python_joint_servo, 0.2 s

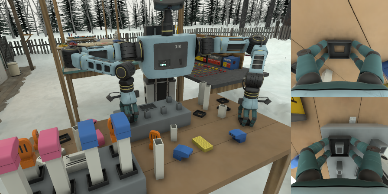R joints 113 84 -121 138 -94 83 43, 329 -280 107, -1 0 -100, -98 -19 1, 46, tips 19 -30 130, 19 32 131, -19 31 131, -19 -30 131. L joints 99 74 -124 119 -101 67 19, 384 314 15, 0 0 -100, 89 -45 0, 58, tips 19 37 131, 19 -37 131, -19 -37 131, -19 37 131. Torso joints 651. Base. Camera 1020 -345 505, -90 19 -40, 22 97 -4
right.servo_j([1.975, 1.458, -2.108, 2.402, -1.640, 1.451, 0.747])
right.gripper.move(0.046)
right.move_thumb(0.019, -0.030, 0.130)
right.move_index(0.019, 0.032, 0.131)
right.move_middle(-0.019, 0.031, 0.131)
right.move_ring(-0.019, -0.030, 0.131)
left.servo_j([1.734, 1.294, -2.163, 2.072, -1.755, 1.171, 0.340])
left.gripper.move(0.058)
left.move_thumb(0.019, 0.037, 0.131)
left.move_index(0.019, -0.037, 0.131)
left.move_middle(-0.019, -0.037, 0.131)
left.move_ring(-0.019, 0.037, 0.131)
torso.move(0.651)
base.move(0.000, 0.000, 0.000)

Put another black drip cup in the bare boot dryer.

right.servo_j([1.946, 1.453, -2.126, 2.397, -1.675, 1.419, 0.751])
right.gripper.move(0.032)
right.move_thumb(0.019, -0.028, 0.130)
right.move_index(0.019, 0.028, 0.130)
right.move_middle(-0.019, 0.027, 0.130)
right.move_ring(-0.019, -0.026, 0.130)
left.servo_j([1.733, 1.294, -2.163, 2.073, -1.756, 1.169, 0.340])
left.gripper.move(0.040)
left.move_thumb(0.019, 0.034, 0.131)
left.move_index(0.019, -0.035, 0.131)
left.move_middle(-0.019, -0.035, 0.131)
left.move_ring(-0.019, 0.032, 0.131)
